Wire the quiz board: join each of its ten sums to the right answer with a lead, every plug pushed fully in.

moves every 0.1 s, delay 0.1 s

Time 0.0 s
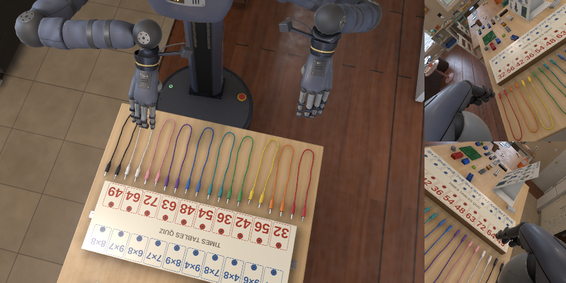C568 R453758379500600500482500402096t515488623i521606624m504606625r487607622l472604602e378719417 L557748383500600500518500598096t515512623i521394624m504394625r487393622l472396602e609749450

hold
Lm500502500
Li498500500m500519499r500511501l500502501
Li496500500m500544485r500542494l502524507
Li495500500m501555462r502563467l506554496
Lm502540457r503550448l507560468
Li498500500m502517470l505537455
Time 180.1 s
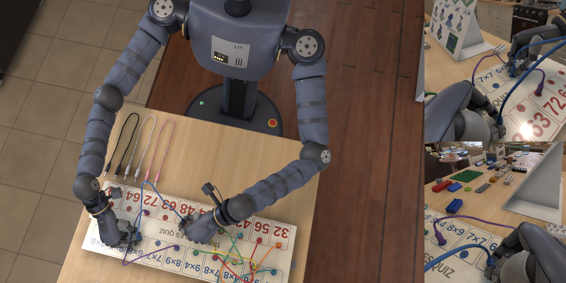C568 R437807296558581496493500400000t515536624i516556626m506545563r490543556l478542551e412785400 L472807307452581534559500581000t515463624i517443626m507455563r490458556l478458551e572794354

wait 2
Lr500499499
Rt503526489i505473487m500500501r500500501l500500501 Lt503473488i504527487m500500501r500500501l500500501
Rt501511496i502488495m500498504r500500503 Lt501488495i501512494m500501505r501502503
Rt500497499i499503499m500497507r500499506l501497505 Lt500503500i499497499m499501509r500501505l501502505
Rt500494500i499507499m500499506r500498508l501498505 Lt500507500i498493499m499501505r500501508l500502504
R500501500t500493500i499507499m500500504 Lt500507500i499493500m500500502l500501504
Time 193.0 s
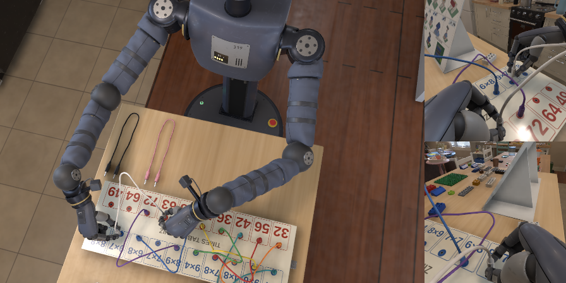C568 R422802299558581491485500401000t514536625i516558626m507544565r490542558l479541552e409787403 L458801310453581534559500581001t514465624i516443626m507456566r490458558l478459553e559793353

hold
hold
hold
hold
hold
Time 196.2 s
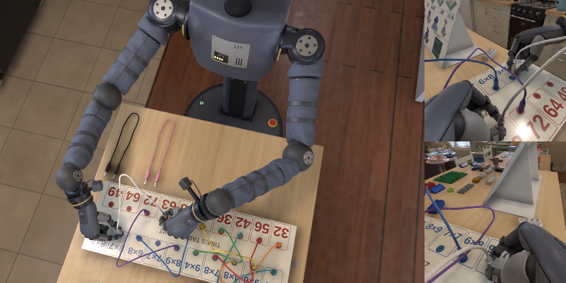C568 R422805300558581490484499401000t514537624i519557626m507545563r490543556l478542551e409789404 L458805311453581535559499581000t515465624i519444626m507455563r490457556l478458551e559794354

R499508499 L500507499
R499509499 L499508499501500499500
R499507499 L499509499
hold
hold
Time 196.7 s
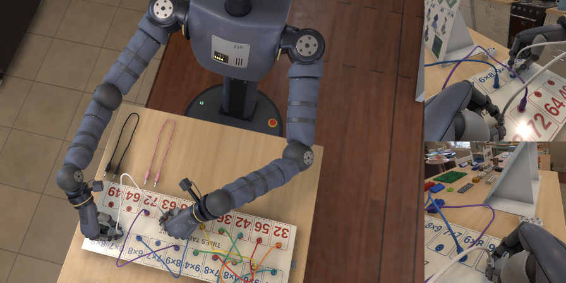C568 R422806299558581490484499401000t514537625i517557626m507545563r490543556l478542551e409790404 L458806311453581536559498581000t515464624i519444626m507455563r490457556l478458551e559794354

hold
hold
hold
hold
hold
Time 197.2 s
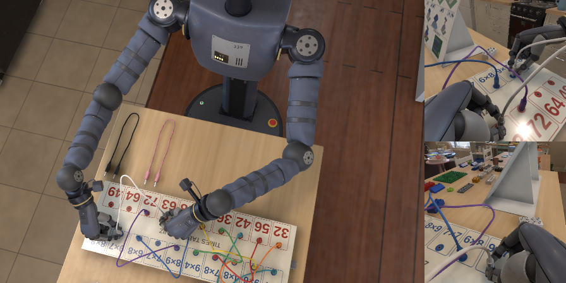C568 R422806299558581490484499401000t514537625i517557626m507545563r490543556l478542551e409790404 L458806311453581536559498581000t515464624i519444626m507455563r490457556l478458551e559794354

hold
hold
R500503499t502512496i501488496 L500502500
R500500500500500500500t500503499i500497499 L500499500500500500500t501489497i499512495m500501503r500501502l501500501
R501500500t500499500i500501500 L499499501499500501500t501499499i498502498m500500506r500502506l501502505
R501500500501500500500t500498500i500502500 L498499502t500504500i497495499m500502508r500502508l501503506
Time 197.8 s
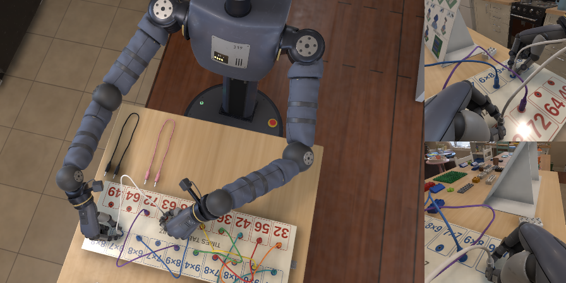C568 R422806299558581490484499401001t513536625i516558626m507545563r490543556l478542551e409790404 L458806311453581536559498581000t514465624i518443626m507455565r490458558l478459552e559794354

Rt500497500i500503500 L499500502499500501500t500505500i498494500m500501508l500502506
Rt501495500i500505500m500500501r500500501l500500501 Lt501504500i498494500m500502504r500500504
Ri499504500m500500502r500498504l501498503 L500500500i499497500m500500502
R500500500t501498500i499502500m500499507r500499503l501497504 Lt501500500m500500501r500500501l501500501
Rm500499505r500498506l500499503 Li500501500
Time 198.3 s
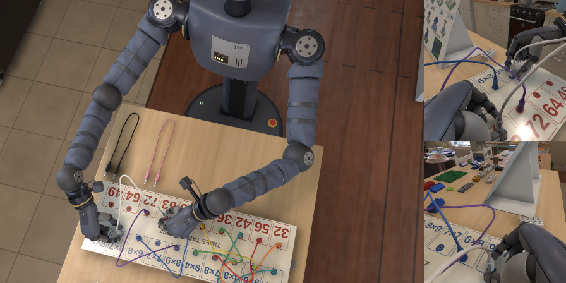C568 R422806299558581491484500401009t514530625i516563626m507544565r490542558l478541553e409789404 L458806311452581535559500581008t515470624i515437625m507457574r490459566l478461559e560795354

Rt501501500i500499499l500500502 Lt500499500
Rm499500502r500500504l500500502
Rt501506500i501493500m499500505r500500504l501499505 Lt500495500i501505500
Rt500506500i500496500
Rt500506500i500494500 Li501505500
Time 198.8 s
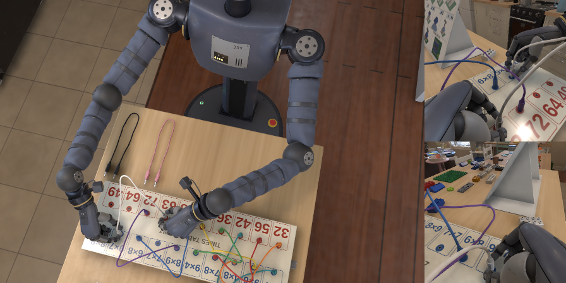C568 R422806299558581491484500401003t515533625i516560626m506543572r490540565l479539558e409789404 L458806311452581535559500581003t515467624i516440626m507457574r490459566l479461559e560795354

Rt500503499i500496499 Lt500499500
Rt501514495i502485495m500500499r500500498l500500498 Lt501488496i502513495m500500498r500500499l500499499
Rt503525489i505474488m500500497r500500497 Lt502477490i504523489m500500497r500500497l500500498
R500501500t504530486i506470484l501500497 L500501500t503470486i505529485m500500497l500500497
R500504500i506470484m500500497r500500497l501501497 L500503500i505527486m500500497r500500497l501500497
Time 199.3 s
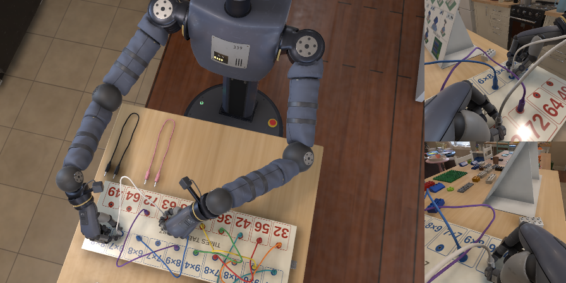C568 R422806299558581491484500401000t515537624i516557626m506544572r490540564l479539558e409789404 L458806311452581535559500581000t515464624i516443625m507457572r490459564l479461558e560795354

R500506500t504530486i506470484m500500497r500500497 L500506500m500500497r500500497
R500509501m500500497r500500497l500500498 L500509500i505528486m500500497l501499498
R500512500m500500497r500500497l500500498 L500512500m500500497r500500497l500500498
R500514500 L500514499
R500516500t503529486m500500497r500501497l500501498 L500515499m500500497r500500497l500500498
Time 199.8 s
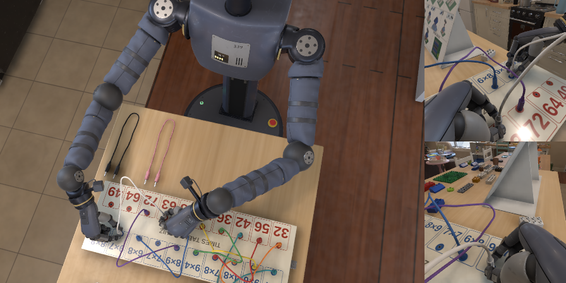C568 R422807299558581490484499401000t516537624i516557625m506544568r491540560l479540554e409790404 L458807311451581534559501581000t516463623i516443625m507457567r491460560l479461554e560796355

R500517499 L500516499
R500518499m500500497l500501498 L500517499t503473488m500500497r499499498
Rr499501498 Lm500499498l500499499
R500512499 L500511499
R500505499t502528487m500501498r499501499l500501499 L499504499m500499499r500499499l500499499
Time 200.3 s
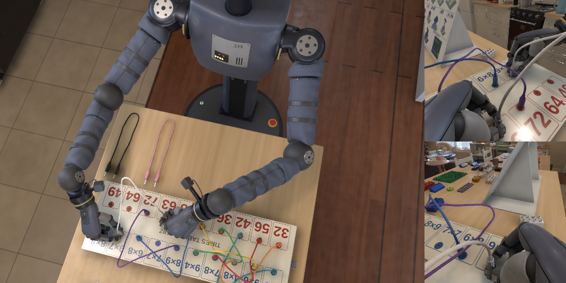C568 R422808300558581489484498401000t516537624i516557625m506544564r490542557l479541552e409791404 L458808311451580534559502581000t516463623i516443625m507456564r490459557l479460552e560797355

R501500499 L499499499
R501500499 L499499500
Lr500499499l500499500
R501500500
L500500500
hold
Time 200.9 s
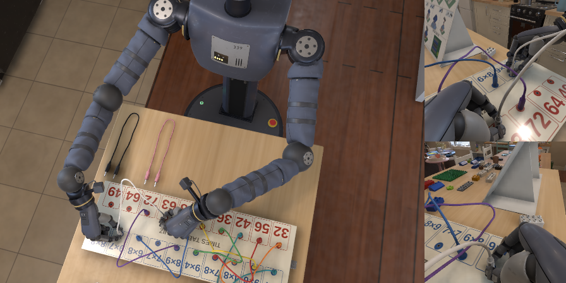C568 R422808299558581491484500401000t515537624i516557625m506545562r490542556l478542551e409790404 L458808311452581535559500581000t515463624i516443625m507455563r490458556l478458551e559796355

Rt502520492i503479491r500501500 Lt502481493i503519492
Rt501505499i501495499r500501500 Lt501496499i501505499
Rt500499500i498501500r500499500 Lt500501500i500499500
Rt500497500i493503499r500499500 Lt500502500i500498500
Rt501496500i498503499 Lt500503500i500497500
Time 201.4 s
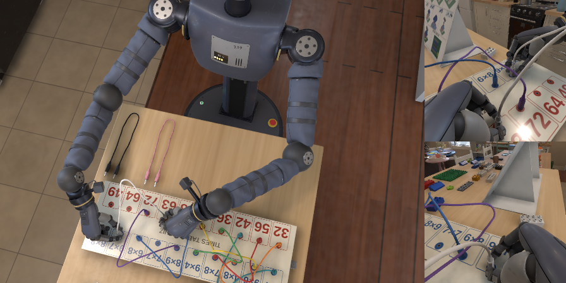C568 R423808299558581491484500401001t514536624i518559626m506545562r490542556l478542551e409790404 L458808311452581535559500581002t515465624i516441626m507455563r490457556l478458551e560796355

Rt501495500i499504500m500500501r500500501l500500501 Lt501503500i500497500
Rt501495500i498504500m500499506r500500503l500498504 Lt500503500
Rt500497500i498502500m500499508r500499503l500499503 Li499498500m500500502r500502503l500500502
Rm500499507r500499506l501498505 Lt500502500m500501507r500502506l501502505
Rm500500505r500499505l500500503 Lm500501505r500502506l500501503
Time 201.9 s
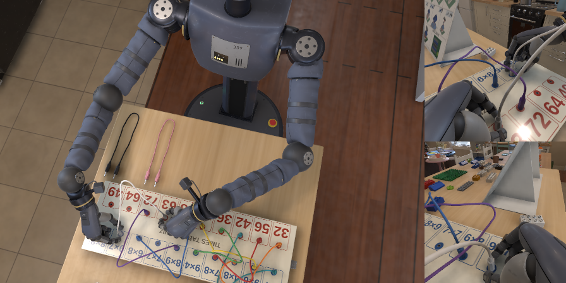C568 R423808299558581491485500401009t515530624i516564626m506544569r490541559l478541554e409790404 L458808311452581535559500581008t515469624i515437626m507455564r490459558l478458552e559796355

R499498501m500499503r500500504l500500503 L501498500m500502505r500500503l501502505
R496493501m500500502r500500502l500500502 L503494499m499501504r500500502
R494486503m500500502r500500502 L506488498r500500502
R493479506499499501500r500500502e491490503 L509482498499501500500r500500502l500500502
R493475510498496503500l501500501 L510477500496503499500m500499502r500500502
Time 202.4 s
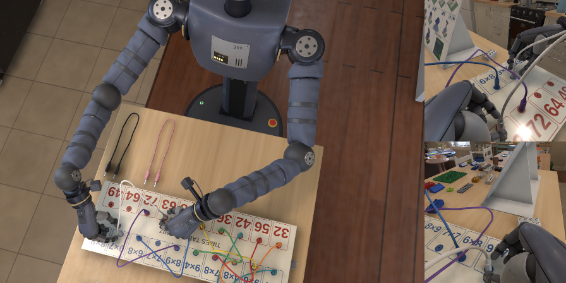C568 R421804300558581491485500401009t515530624i515564626m506543573r490540565l478540558e409789404 L459804311452581535559500581008t515470624i515437626m506458572r490460564l479461559e560795354

R493473517494492508500 L510471505490506497500r500500502
R496472524490487514500 L508469512485511495500m500499502
R500474533487482518500l500499501 L504471522479515493500
R503478539485478521500 L499476531475518491500e506484495
R506486544483475524500 L493484538472520490500e503486496
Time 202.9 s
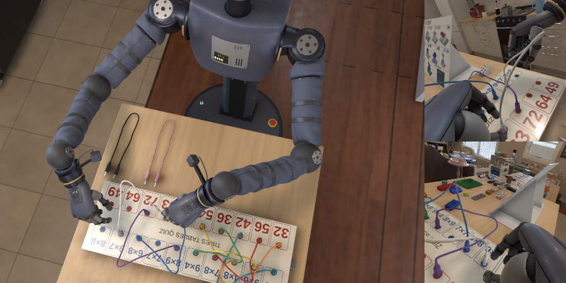C568 R418790313540591487510482402009t515530624i515564626m506543574r490540566l479539560e400787411 L464790317465592518574515566008t515470624i515437626m506456574r490460566l479461560e564788351

R509492546481473526500 L489493542470522490500e499489497
R512499547481471528500 L486502542469523490500e496492498
R513506547481471528500 L484509540469523490500
R513513545481472527500 L483516536469523490500
R512519541482473526500 L483522531470522490500
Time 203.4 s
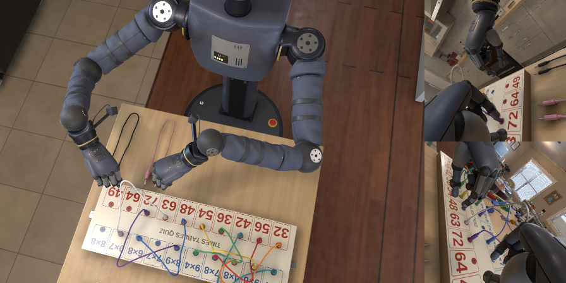C568 R423789337502593464567472432009t515530624i515564626m506543574r490540566l478539560e389793431 L457790337482594473596524517008t515470624i515437626m506456574r490460566l479461560e563782350

R510524534483475524500 L485526525473520491500
R508527527485478521500 L487527518477517493500
R506528519488482517500 L489526512481514494500
R504527512492487512500 L492523507486510495500
R502522506496492507500 L494519503492506498500
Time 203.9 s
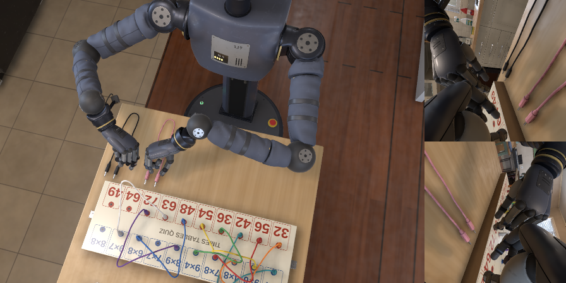C568 R427801351487576437595492471009t515530624i515564626m506543574r490540566l478539560e385798452 L450803346480577439597508478008t515470624i515437626m506456574r490460566l479461560e558784351

R501516502498497503500 L496514501
R501508501 L499507500
L500501500500500500500
hold
hold
hold
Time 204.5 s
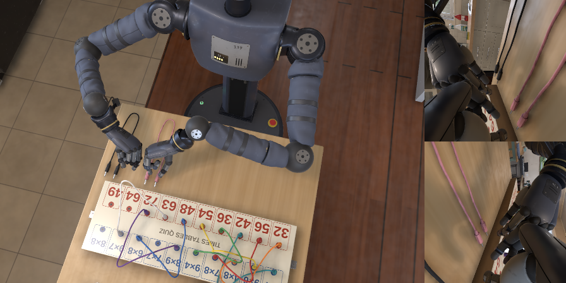C568 R427807352487574434597495475009t515530624i515564626m506543574r490540566l478539560e385799456 L448807347479574436596505474008t515470624i515437626m506456574r490460566l479461560e557787351

L500509500495500501500
L501518500489500503500
L501522501487500504500
L501521502487500504500
L501517502491500502500
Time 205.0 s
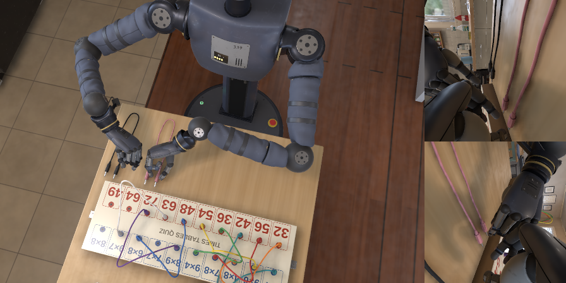C568 R427807352487574434597495475009t515530624i515564626m506543574r490540566l478539560e385799456 L448814346476563426596505473008t515470624i515437626m506456574r490460566l479461560e559793353

L501512501495500501500
L500507500e501503501
L500504500
L500503500t501500501
hold
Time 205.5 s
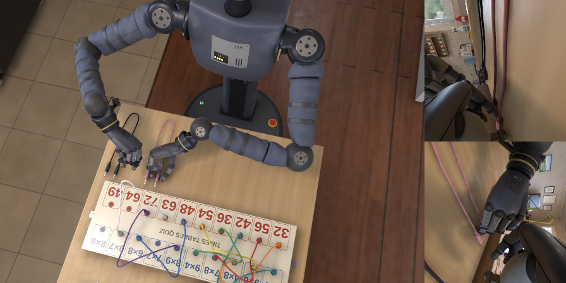C568 R427807352487574434597495475009t515530624i515564626m506543574r490540566l478539560e385800456 L449819347475557422596505473008t513470624i515437626m506456574r490460566l479461560e560797355

hold
Lt503501501
Lt503495500i501505500
Lt503494500i501506500
Lt502493500i501507500
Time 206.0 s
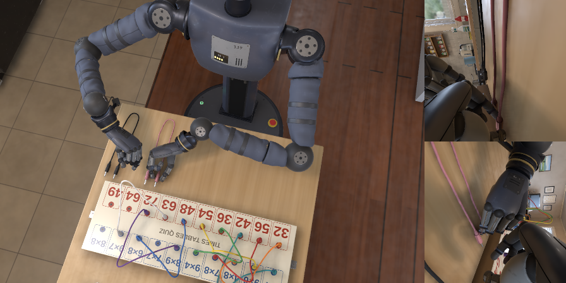C568 R427807352487574434597495475009t515530624i515564626m506543574r490540566l478539560e385800456 L449819347475557422596505473006t513468625i515438626m506456574r490460566l479461560e560798355

Lt502494500i501508500
Li501509499
Lt502494498i501507497
Lt503489496i502512495m500500497r500500498l500500498
Lt503485494i503515493r500500497l501500497
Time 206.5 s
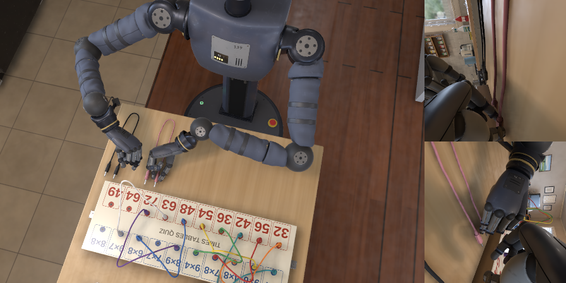C568 R427807352487574434597495475009t515530624i515564626m506543574r490540566l478539560e385800456 L448819347474557422596505473000t513465625i516442627m506456574r490460566l479461559e560798355

L501501499t503486495m500500497r500500497
L503496499m500500497r500500497l501499497
R502500499 L507491498m500500497r500500497
R512502497498499500500 L516487496t502489497i502513496m500500497r500500497l500500498
R523504494496499501500 L526488493t501493498i501509498m500500497r500500497l500500498
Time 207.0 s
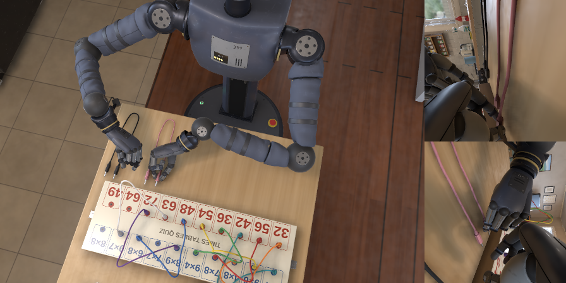C568 R427807352487574434597495475009t515530624i515564626m506543574r490540566l478539560e385800456 L450816346475557422596505472000t514464624i516442626m506456569r490460561l479460555e561796355

R530509493496499501500 L530491492t501494498i501508498m500500497r500499498l500500498
R530511492496499501500 L527495493l500499499
R519508495 L515498496r499498499
R506503499 Li501507498
hold
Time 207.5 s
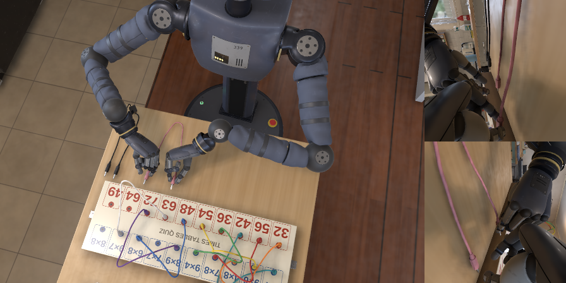C568 R440811348487570429597495477009t515530624i515564626m506543574r490540566l478539560e389806451 L463813343474557422596505472001t514465624i516443626m506456566r490458558l479459553e574793354

hold
L501500500
L501500500
L501501500
hold
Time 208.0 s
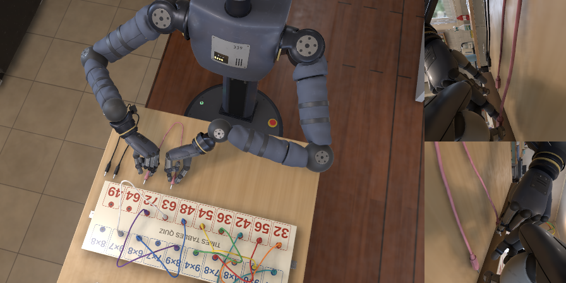C568 R440811348487570429597495477009t515530624i515564626m506543574r490540566l478539560e389806451 L462813343475557422596505473000t514465624i516442626m506456566r490458558l478459553e574793354

hold
L501500500
hold
hold
hold
R500506500496503501500
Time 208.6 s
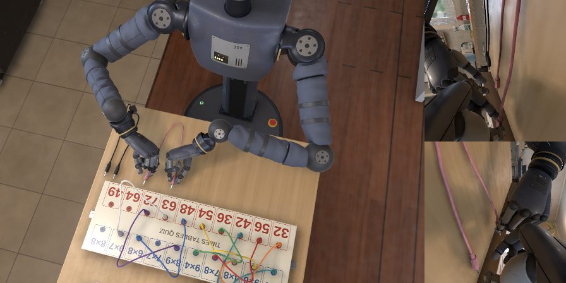C568 R440811348487570429597495477009t515530624i515564626m506543574r490540566l478539560e389806451 L463813343475557422596505473000t514465624i516442626m506456566r490458558l478459553e575793354

R501512500492505502500
R502514501491505503500
R501512501491505503500
R501512501494504502500
R501511501497502501500
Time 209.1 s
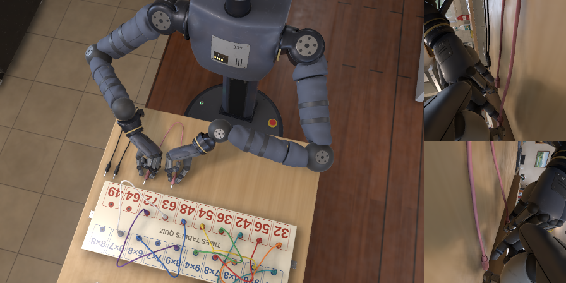C568 R440817348478559422595495470009t515530624i515564626m506543574r490540566l478539560e391811457 L463813343475557422596505473000t514465624i516442626m506456566r490458558l478459553e575793354

R500507500
R500504500
Rt502500501
R500503500
Rt503500501
hold
Rt503505500i500495500
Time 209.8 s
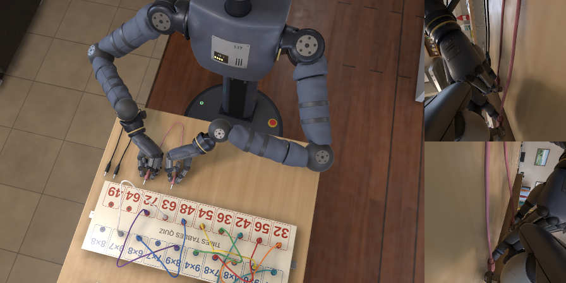C568 R440819349477557421595495469008t513530624i515564626m506543574r490540566l478539560e393812459 L463813343475557422596505473000t514465624i516442626m506456566r490458558l478459553e575793354

Rt503506500
Ri501494500
Rt502506500i501492500
Rt502506499i501492499
Rt502506500i502490499
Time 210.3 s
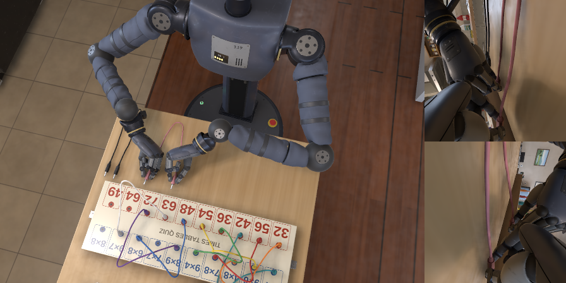C568 R440818349477557421595495469001t513535625i515560627m506543574r490540566l478539560e393812459 L463813343475557422596505473000t514465624i516442626m506456566r490458558l478459553e575793354

Rt502505498i502491497l501500499
Rt502510496i502486495m500500498r500500497l501501498
R499503499t503514494i503482493m500500497l501500497 L499499499
R499498500i503483494m500500497r500500497l501500497 L499494499
R498493500502501499500t502514496m500500497r500500497 L499488499502499501500
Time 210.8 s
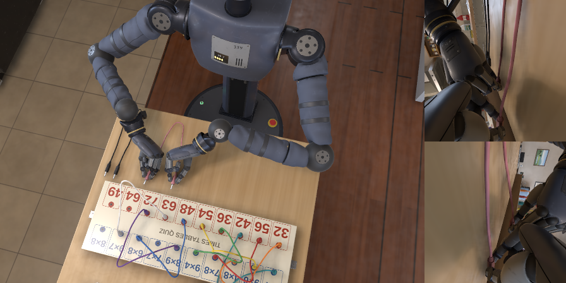C568 R440818348477557421595495469000t514537624i516558626m506543572r490540564l479539557e393812459 L463813343475557422596505473000t514465624i516442626m506456566r490458558l478459553e574793354

R498484498504503495500t502512497i503486495m500500497r500500497l500500497 L499481498506496502500e496488495
R499478497508506491500t501508498i501490497m500500497r500500497 L498476495511493504500
R498474496511509487500t501507498i501492498m500500497r500500497l500500498 L496473490516490506500
R495471493514511484500t501508498m500500497r500501498l500501499 L493471485520487508500
R491469490517512481500m500501498 L491470479524485509500
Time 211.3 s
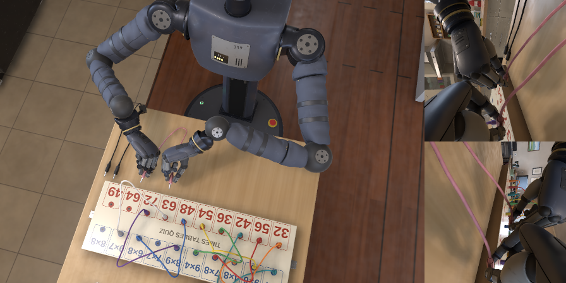C568 R439809347480571432589485458000t514535625i516558627m506543567r490540559l479539554e392811452 L461801340479570432598516487000t514465624i516442626m506456566r490458558l478459553e571788352

R488468487519514479500i501492497r500502499 L489471473527483510500
R485469484521515478500 L488474467529482511500
R482470481521516476500 L488478463530481512500
R479473478522517475500 L488484459531480513500
R476479476522517476500 L488489457531480513500t503492498i501508497e478493500
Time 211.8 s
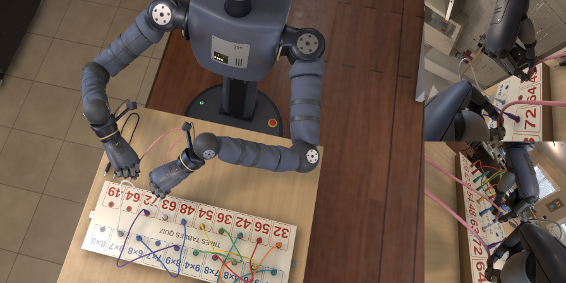C568 R432793340502594467564474428001t514535625i516557626m507544566r490542558l479540553e393802433 L455788324479593470589530533000t514465624i516442626m506456566r490458558l478459553e561784350

R473486474521516476500 L489495456530481512500
R472492473520516477500 L492500456529481512500t502491498i501510497
R473501474519515478500 L494508458527482511500t501489497i501511496m500499499r500499499l500500499
R475509476518514480500t501510497i501491498l500501500 L497513461525484510500t501488497i502512496m500499498l500499498
R479517481515512483500t502512496i502490497m500500499l500501499 L502518467522486508500t501486496i502513495r500499498
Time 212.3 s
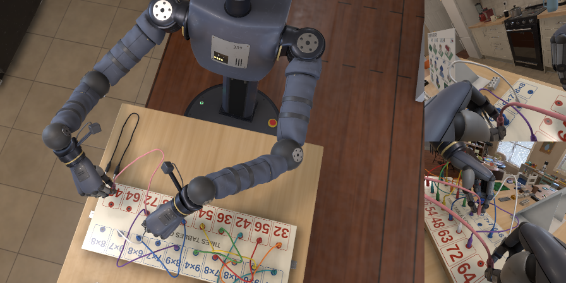C568 R419789328540592499529486405001t514535625i516557626m507544566r490542558l479540553e397792417 L449788303461591514565516575001t514465625i516443626m506455565r490458558l478459553e548781351

R484521486512510487500t502513496i502488496m500500498r499501499 L505521473517488507500t502485495i502514495m500500498
R489522491509507491500t502513496i503486495r499501498l500501498 L508522481512491505500t502487496i502513496
R493520494506505494500t501514495i502485494 L509521488508494503500t502491497i502509497
R497517497t501510497i501490497m500501499 L509517493t501492498i501508498m500500501r500500501l501500501
R499513499t501507498i501493498 L507513496m500500502r500501501l501501501
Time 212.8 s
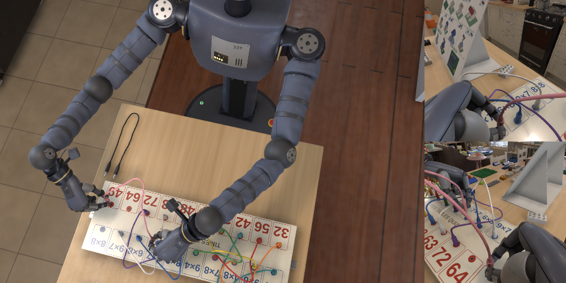C568 R413799322558581509514500401000t514536625i516557626m507544564r490543556l478542551e401790412 L452799292449581530550500587001t514465625i516443626m506455563r490457556l478458551e544782353

R500507500t501508498m500500501r500499501l501499501 L504507498r500501502
Rm500499502r500499502 Lm500501502l500501501
Ri501492497l501499502
hold
hold
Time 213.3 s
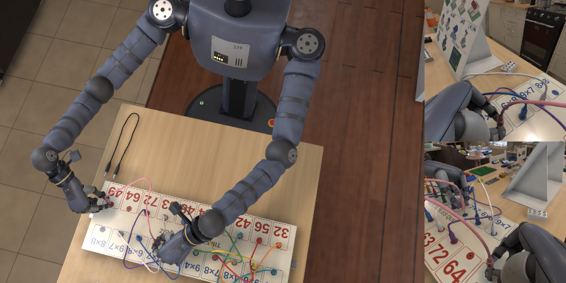C568 R413801322558581508514500401000t514536625i516558626m507544565r490542558l479541553e401791412 L453801291449581529550500587000t514465625i516443626m506456566r490458558l478459553e545784353

hold
hold
L499500501
hold
hold
hold
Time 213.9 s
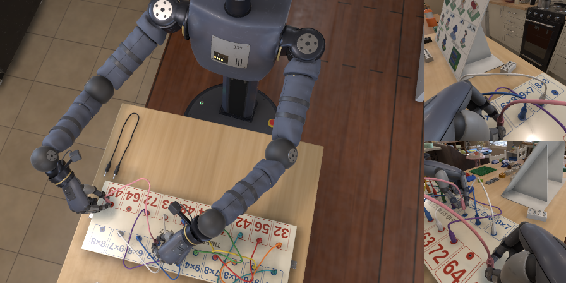C568 R413801322558581508514500401000t514536625i516558626m507544565r490542558l479541553e401791412 L453801291449581529550500587000t514465625i516443626m506456566r490458558l478459553e545784353

hold
hold
R499503501501500501500 L501502500
R499506501502500501500 L502505499
R499506500501500501500 L501505499
R500504500 L501505500t502490498i502510497
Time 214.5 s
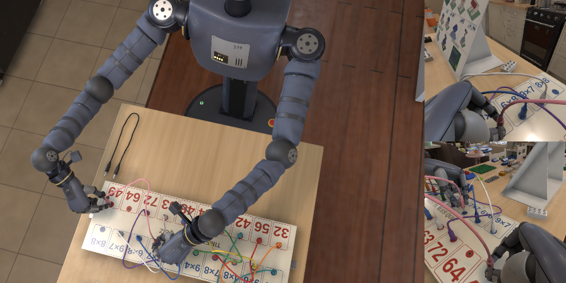C568 R412803322557581509514502401000t514536625i516558626m507544565r490542558l479541553e401791412 L454802291449581529550500587000t514465625i516443626m506456566r490458558l478459553e545785353

R500503500 L500504501t502489497i502511496
R500503500 L500504500t502487496i502513496m500499499r500499499l500499499
Rt502509497m500500501 Lt502486495i502514495m500499498r500499498
Lt502485495i502515495
Lt502484495i503517494m500500498
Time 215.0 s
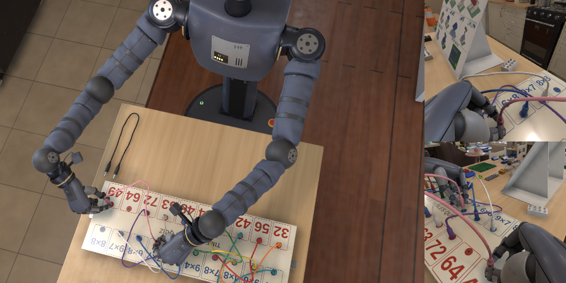C568 R412804322557582509514501401000t514536625i516558626m507544565r490542558l479541553e401792412 L454804291450581529550500586000t514464625i516443626m506455565r490457557l478458552e545785353

hold
Lr500500499
hold
R500501500t501509497i501491497m500500499 L500501500t503480493i503519492
R501502500t501510497i501490497r500500499l500500499 L500502500t503479493i503520492
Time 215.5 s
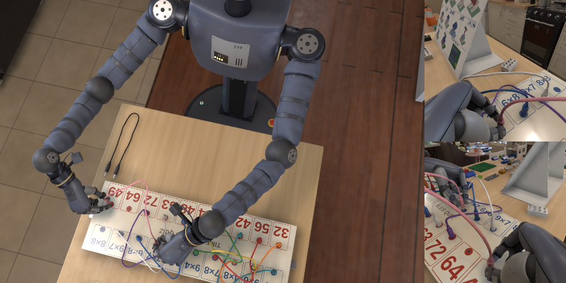C568 R412804322557582509514502401000t514536624i516558626m507544566r490542558l479541553e401792412 L454804291450581529550500586000t514465625i516444626m507455563r490457556l478458551e545785353

R501503500m500500498l500501499 L500503500
Rt502512497i502489497r500501498 L500503500
R500503500t502514496i502487496m500500498l500501499 L500503500
Rt502515495i502485495 L500504500
R500503499t502516494i503483494l500500499
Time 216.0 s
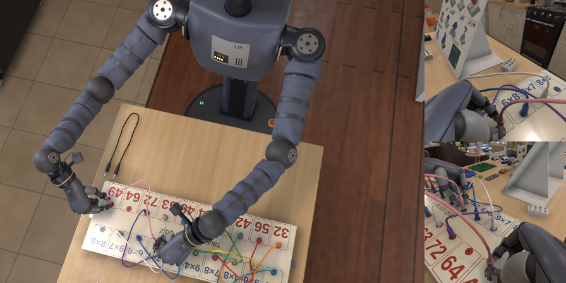C568 R413805322557582509514501401000t515536625i516558626m507544564r490543557l478542552e402792412 L454804291449581529550500586000t514464625i516444626m507455563r490457556l478458551e545786353

R500504499t502518493i503481493 L500504500
Rt502519493m500501499
R500504500 L500505500
R500505500
R500505500 L499506500
